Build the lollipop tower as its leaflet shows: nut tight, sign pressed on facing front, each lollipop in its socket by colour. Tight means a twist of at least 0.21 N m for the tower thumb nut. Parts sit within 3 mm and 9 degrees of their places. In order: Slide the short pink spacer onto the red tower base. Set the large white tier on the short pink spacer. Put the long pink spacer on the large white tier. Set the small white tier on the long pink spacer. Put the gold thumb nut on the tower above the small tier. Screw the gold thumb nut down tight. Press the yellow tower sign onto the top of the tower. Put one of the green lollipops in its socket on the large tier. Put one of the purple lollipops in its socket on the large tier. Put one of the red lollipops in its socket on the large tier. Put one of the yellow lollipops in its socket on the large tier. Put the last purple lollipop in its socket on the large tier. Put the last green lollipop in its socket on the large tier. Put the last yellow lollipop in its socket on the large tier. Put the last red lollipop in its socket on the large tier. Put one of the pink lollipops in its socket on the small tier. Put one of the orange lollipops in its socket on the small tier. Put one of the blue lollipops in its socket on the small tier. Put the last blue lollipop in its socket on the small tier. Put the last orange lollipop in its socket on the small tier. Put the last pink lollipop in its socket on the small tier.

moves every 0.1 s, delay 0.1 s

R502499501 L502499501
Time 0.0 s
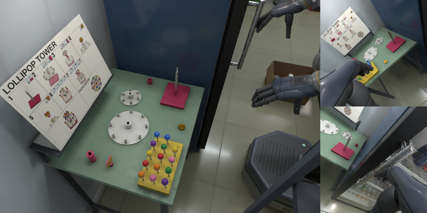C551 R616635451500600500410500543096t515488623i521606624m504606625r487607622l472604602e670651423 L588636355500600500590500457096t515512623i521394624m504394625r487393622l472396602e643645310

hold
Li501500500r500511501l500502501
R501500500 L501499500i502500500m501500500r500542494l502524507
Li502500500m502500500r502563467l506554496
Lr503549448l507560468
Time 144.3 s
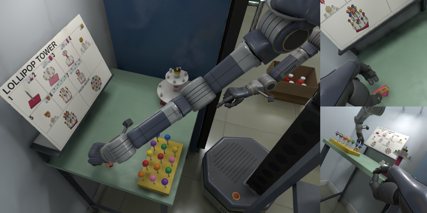C551 R586723420453581465416446488000t533578595i529610622m506540564r490537559l478538555e689651474 L448700344504599510595499469026t515474625i524433625m506433626r490460566l478461559e532641372

R551496513490504474500e529474525
R549490520492510475500
R548486527495516477500
R546483532498521479500
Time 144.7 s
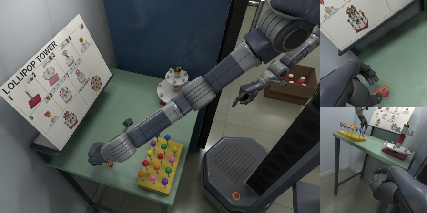C551 R609721428482588457402481502000t533578595i529610622m506540564r490537559l478538555e706639478 L448700345504599510595499469026t515474625i524433625m506433626r490460566l478461559e532641372

R542483536501524483500
R537486540505525486500
R532490542509525488500
R527494542512524489500
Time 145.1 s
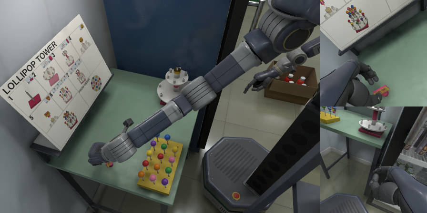C551 R627714445490593465408504539000t533578595i529610622m506540564r490537559l478538555e725626450 L448700345504599510595499469026t515474625i524433625m506433626r490460566l478461559e532641372

R523498540515523490500
R519501539517522491500e474500416
R515503533515519492500
R511504525512514494500
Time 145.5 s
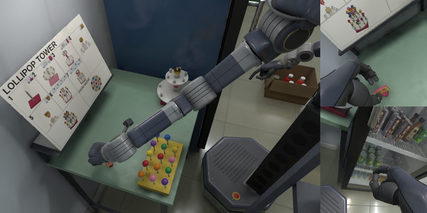C551 R637714465497600492430503571000t533578595i529610622m506540564r490537559l478538555e716625415 L448700344504599510595499469026t515474625i524433625m506433626r490460566l478461559e532641372

R507504516508508496500
R503502507504503498500
hold
R501500500
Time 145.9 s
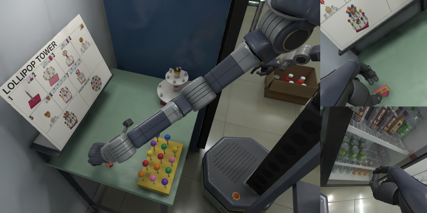C551 R639715469500600500436500577000t533578595i529610622m506540564r490537559l478538555e709626407 L448700345504599510595499469026t515474625i524433625m506433626r490460566l478461559e532641372

hold
hold
hold
L501498500
hold
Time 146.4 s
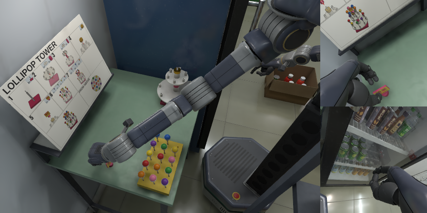C551 R639715469500600500436500576000t533578595i529610622m506540564r490537559l478538555e709626407 L448700344504599510595499469026t515474625i524433625m506433626r490460566l478461559e532641372

hold
hold
L501501500t500497500i500501500m500501500
L501512500500501501500t500493500i500505500m500505500
L500522500500502501500
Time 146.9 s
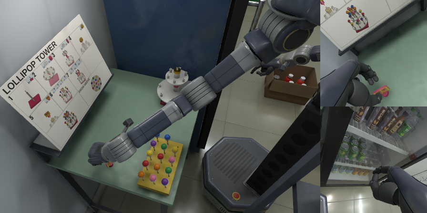C551 R639715469500600500435500576000t533578595i529610622m506540564r490537559l478538555e709626407 L448701345504599510595500468024t515472625i524433625m506433626r490460566l478461559e532641371

L501519500t500494500i500505500m500506500
L501510500t500495500i500505500m500506500
L501504501t500495500i500505500m500506500
Lt500495500i500505500m500506500
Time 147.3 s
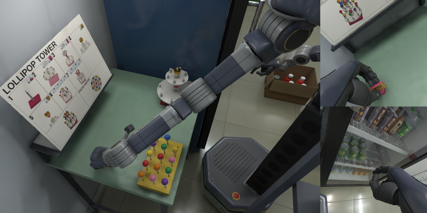C551 R639715469500600500435500576000t533578595i529610622m506540564r490537559l478538555e709626407 L448708345504599510594500467009t515465625i524440626m506441626r490460566l478461559e531640369

Lt500495500i500506500m500506500
Lt500494500i500506500m500506500
Lt500495498i499502499m500502498
Lt501487495i498504497m500505496r500500498l501500499
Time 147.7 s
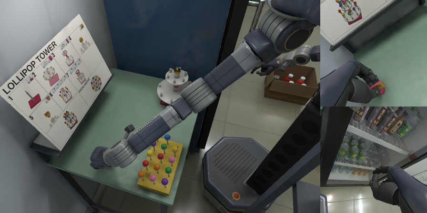C551 R639715469500600500435500576000t533578595i529610622m506540564r490537559l478538555e709626407 L448708345503599510594500467002t515462626i525445626m506446627r490460566l478461559e531640369

Lt502479491i498508496m499508494r500500497l501500497
Lt502478491i498510496m499510495r500500497
Lt502480492r500500497l501500497
Lr500500497
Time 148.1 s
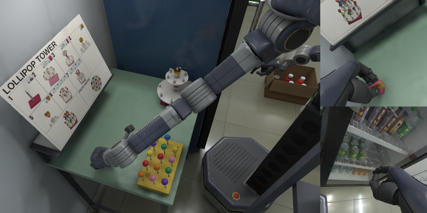C551 R639715469500600500435500576000t533578595i529610622m506540564r490537559l478538555e709626407 L448709345503599510594500467000t515460624i524445625m506445625r490460563l479461557e531640369

L501496500r500500497l500500498
L501492500r500500497l500500498
L501487500500501500500
L502483502r500499497l500499498
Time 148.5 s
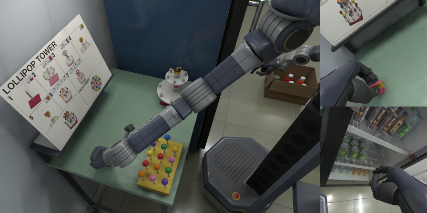C551 R639715469500600500435500576000t533578595i529610622m506540564r490537559l478538555e709626407 L448706345503599510594500467000t515460624i524445625m506445625r490460560l479461554e531641370

L506480507e504506514
L512478514e509511521
L520473524r500499499l500499499
L526468533
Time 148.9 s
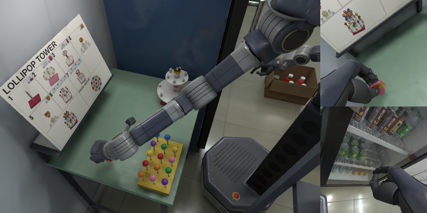C551 R639715469500600500436500576000t533578595i529610622m506540564r490537559l478538555e709626407 L451697349503600509594500466000t515460624i524445625m506445625r490459557l479460552e536646379

L529467538
L530468540r499499499l500499499
L531470540501499500500
L532472540
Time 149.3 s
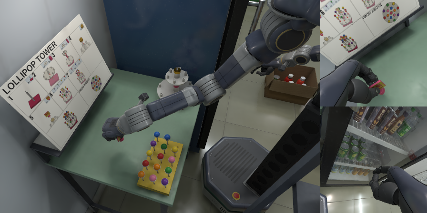C551 R639715469500600500436500576000t533578595i529610622m506540564r490537559l478538555e709626406 L463683366503600509594501467000t515460624i524445625m506445625r490458556l478459551e550654389

L533473542501500499500
L533474543
L533476543
L533478543
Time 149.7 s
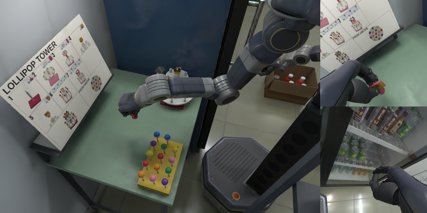C551 R639715469500600500436500576000t533578595i529610622m506540564r490537559l478538555e709626406 L479670387502600509594501467000t515460624i524445625m506445625r490458556l478458551e564658391

L534480543
L534481543
L535482544501499499500
L535484544
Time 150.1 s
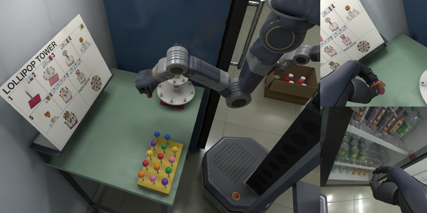C551 R639715469500600500435500576000t533578595i529610622m506540564r490537559l478538555e709626407 L492663404503600509595501468000t515460624i524445625m506445625r490458556l478458551e575661388

L535486544
L535488545
L535490544500499500500
L534493541
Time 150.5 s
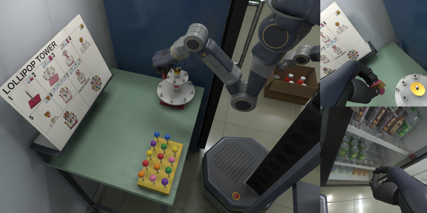C551 R639715469500600500435500576000t533578595i529610622m506540564r490537559l478538555e709626407 L510656426502600510595501469000t515460624i524445625m506445625r490458556l478458551e580661386

L527498532500499499500
L518502522
L509502511
L503501502501500500500
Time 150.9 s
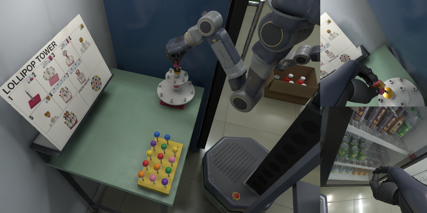C551 R639715469500600500435500576000t533578595i529610622m506540564r490537559l478538555e709626407 L518656437503600509595500470000t515460624i524445625m506445625r490458556l478458551e580661386

L500500499
hold
hold
hold
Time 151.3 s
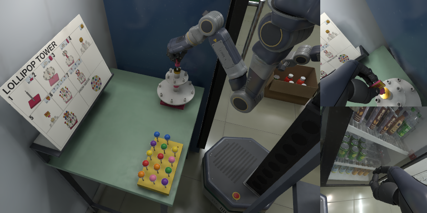C551 R639715469500600500435500576000t533578595i529610622m506540564r490537559l478538555e709626407 L518656437503599510595500470000t515460624i524445625m506445625r490458556l478458551e580661385

L501500499500501500500
L502501498501504501500
L502502498502504501500
L502503499501502501500
L501503499
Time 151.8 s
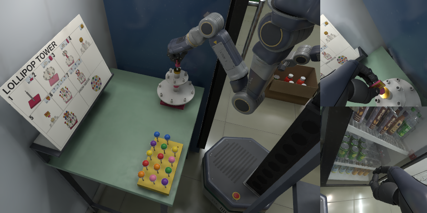C551 R639715469500600500435500576000t533578595i529610622m506540564r490537559l478538555e709626407 L519657436502599512594502466000t515460624i524445625m506445625r490458556l478458551e582661383

L500503499
hold
L500501500
L500501500
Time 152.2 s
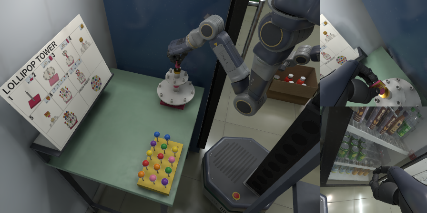C551 R639715469500600500435500576000t533578595i529610622m506540564r490537559l478538555e709626407 L519658436502599511594502466000t515460624i524445625m506445625r490458556l478458551e583661382

L500501499
L500502499
L501503500
L501503500
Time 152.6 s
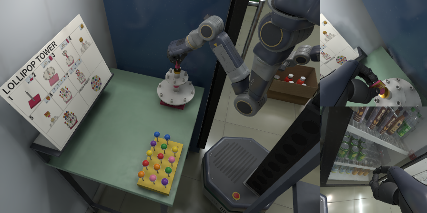C551 R639715469500600500435500576000t533578595i529610622m506540564r490537559l478538555e709626407 L519659436502599511594502466000t515460624i524445625m506445625r490458556l478458551e583661381

L501503499
L501504499
L500504500
L500503500
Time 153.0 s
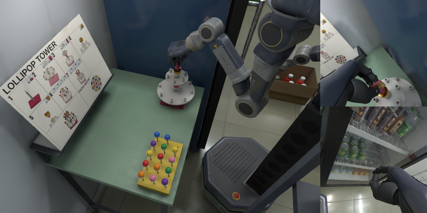C551 R639715469500600500435500576000t533578595i529610622m506540564r490537559l478538555e709626407 L519661436502599512594502466000t515460624i524445625m506446625r490458556l478458551e584661379

hold
hold
hold
L501499500
L501497500
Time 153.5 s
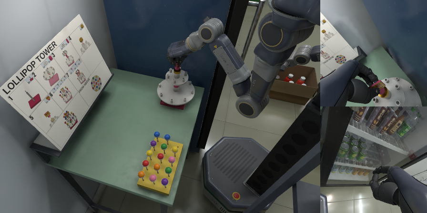C551 R639715469500600500435500576000t533578595i529610622m506540564r490537559l478538555e709626407 L519661436502599512594502466000t515460624i524445625m506445625r490458556l478458551e584661380

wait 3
Lt501490497i499505499m500505498
L501499500t500501500i500501500m500501500
Lt500501500i500499500m500499500
L501498499t500502500i500497500m500497500
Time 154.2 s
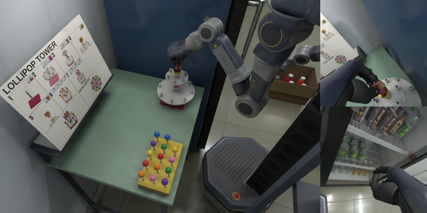C551 R639715469500600500435500576000t533578595i529610622m506540564r490537559l478538555e709626407 L519660436502599512594502466003t515462625i524444626m506444626r490458556l478458551e584661380

L501492499t500503499i500496499m500496499
L500484499t500508499i500492499m500492499r500501502l500501501
L497482494499501501500t500515500i500486500m500486500r501503503l501503503
L492484487498503502500i500489500r500501506l500501504
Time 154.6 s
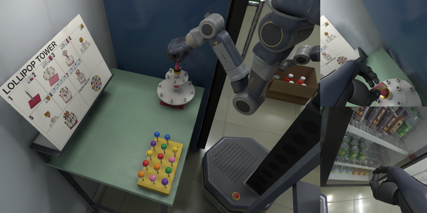C551 R639715469500600500436500576000t533578595i529610622m506540564r490537559l478538555e709626407 L518655435501599511594503465020t514470624i524435625m506435625r490459558l478460552e581661384

L481492475496505503500r500500504l501501503
L470502464495506505500i500499500r500500503l500499504
L463514461495507506500r500500502l501501504
L461524463495507507500r500500502l501501504
